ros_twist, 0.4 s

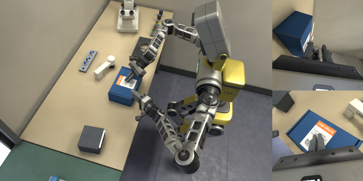R 493 47 100, 51 50 -70, 70 -71 0, 5. L 426 166 143, 82 -57 -8, 9 -1 100, 30. Base. Camera 270 835 1112, 12 -58 -81, -97 -24 3

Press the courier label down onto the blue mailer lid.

right_twist: {linear: {x: -0.045, y: 0.004, z: 0.027}, angular: {x: 0.00, y: 0.00, z: 0.00}}
right_gripper: {position: 0.007}
left_twist: {linear: {x: 0.000, y: 0.000, z: 0.000}, angular: {x: 0.00, y: 0.00, z: 0.00}}
left_gripper: {position: 0.030}
cmd_vel: {linear: {x: 0.000, y: 0.000}, angular: {z: 0.000}}
